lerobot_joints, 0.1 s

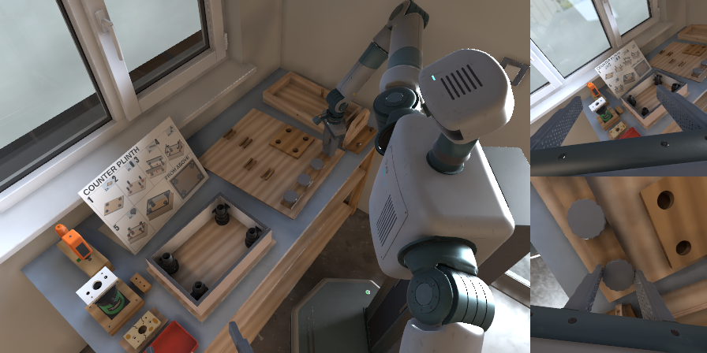R joints 67 107 -127 120 -122 37 6, 152 -596 51, 0 0 -100, 35 -94 0, 54. L joints 27 58 16 121 -69 81 -31, 506 320 546, 44 -80 -41, -90 -38 -21, 128. Torso joints 832. Base. Camera 383 482 1205, 2 -62 -78, -100 -4 0
{"right_j1.pos": 67.4, "right_j2.pos": 107.3, "right_j3.pos": -127.1, "right_j4.pos": 120.0, "right_j5.pos": -122.3, "right_j6.pos": 37.5, "right_j7.pos": 5.9, "right_grip.pos": 42, "left_j1.pos": 27.2, "left_j2.pos": 58.3, "left_j3.pos": 15.8, "left_j4.pos": 121.2, "left_j5.pos": -68.9, "left_j6.pos": 81.0, "left_j7.pos": -30.9, "left_grip.pos": 100, "t1.pos": 831.8, "forward.pos": 0.0, "left.pos": 0.0, "turn_left.pos": 0.0}

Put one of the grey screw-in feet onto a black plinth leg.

{"right_j1.pos": 67.0, "right_j2.pos": 108.3, "right_j3.pos": -125.8, "right_j4.pos": 120.9, "right_j5.pos": -121.5, "right_j6.pos": 38.5, "right_j7.pos": 5.0, "right_grip.pos": 34, "left_j1.pos": 27.2, "left_j2.pos": 58.3, "left_j3.pos": 15.8, "left_j4.pos": 121.3, "left_j5.pos": -68.9, "left_j6.pos": 81.0, "left_j7.pos": -31.0, "left_grip.pos": 100, "t1.pos": 831.9, "forward.pos": 0.0, "left.pos": 0.0, "turn_left.pos": 0.0}
